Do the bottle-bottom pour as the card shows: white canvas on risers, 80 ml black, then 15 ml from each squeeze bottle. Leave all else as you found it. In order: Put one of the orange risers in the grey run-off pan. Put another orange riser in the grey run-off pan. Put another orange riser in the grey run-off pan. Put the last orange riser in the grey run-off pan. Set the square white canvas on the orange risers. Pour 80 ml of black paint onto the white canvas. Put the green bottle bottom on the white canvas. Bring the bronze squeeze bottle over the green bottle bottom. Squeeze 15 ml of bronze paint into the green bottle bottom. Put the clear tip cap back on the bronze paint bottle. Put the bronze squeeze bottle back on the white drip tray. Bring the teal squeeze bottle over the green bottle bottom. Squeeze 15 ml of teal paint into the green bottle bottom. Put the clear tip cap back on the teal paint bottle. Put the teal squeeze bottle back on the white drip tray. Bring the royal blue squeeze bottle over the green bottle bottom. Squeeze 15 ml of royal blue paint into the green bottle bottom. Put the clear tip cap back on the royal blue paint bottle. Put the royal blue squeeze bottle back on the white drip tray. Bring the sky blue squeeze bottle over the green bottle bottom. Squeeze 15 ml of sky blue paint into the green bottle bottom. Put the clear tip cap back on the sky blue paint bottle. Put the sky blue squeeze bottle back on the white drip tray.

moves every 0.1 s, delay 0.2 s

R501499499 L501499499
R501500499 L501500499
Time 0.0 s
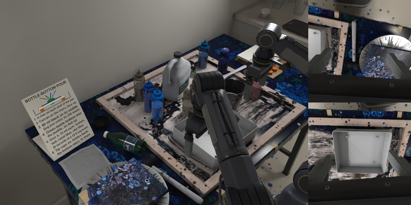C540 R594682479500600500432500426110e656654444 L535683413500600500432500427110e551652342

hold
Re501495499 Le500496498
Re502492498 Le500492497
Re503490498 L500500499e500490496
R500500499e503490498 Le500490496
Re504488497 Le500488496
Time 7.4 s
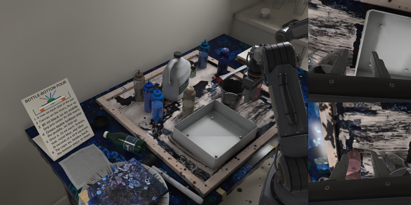C540 R651724565500600500430500428043e689615519 L613724526500600500430500428043e602629461

B505437494
B505441494
B505444494
B504451495
B503458496
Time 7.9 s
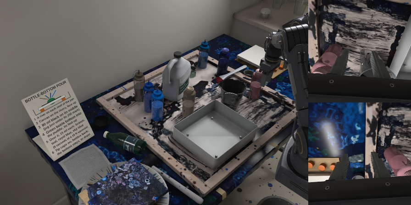C540 R677724592500600500429500430043e714615544 L638724553500600500429500430043e625628488

B503466497
B502475497
R499499498500500500500 B502483498
B501491499
B503495499
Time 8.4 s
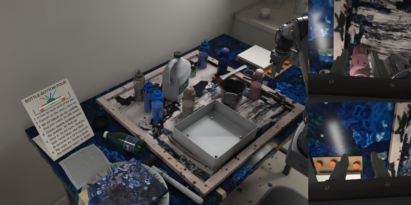C540 R692724606500600500428500431043e726615556 L652724568500600500428500431043e637628501

B511489497
B521480495
L501501503 B530470493
B536463491
B541458489
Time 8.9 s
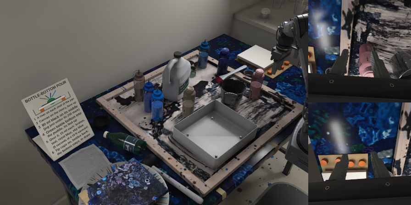C540 R695724615500600500427500432043e728616568 L655724578500600500427500432043e638629514

B544456488
B543456489
B539460490
B535464491
B528472493
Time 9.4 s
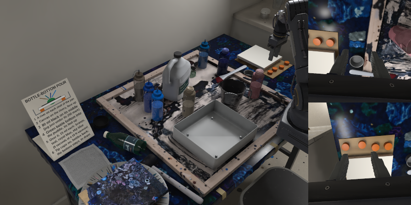C540 R703725648500600500424500435043e735615598 L661725612500600500424500435043e643629548

B518482495
B508492498
hold
hold
hold
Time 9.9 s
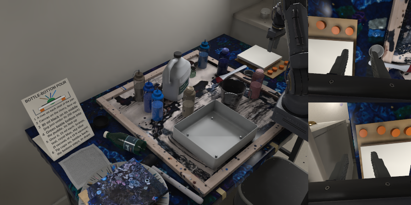C540 R707724662500600500423500436043e737615609 L665724627500600500423500436043e644628560

hold
R500518497 L503513502500507500500
R499536494500499500500 L507526502500515500500
R499545494 L508533503500518500500
R500543494 L508531504500518500500
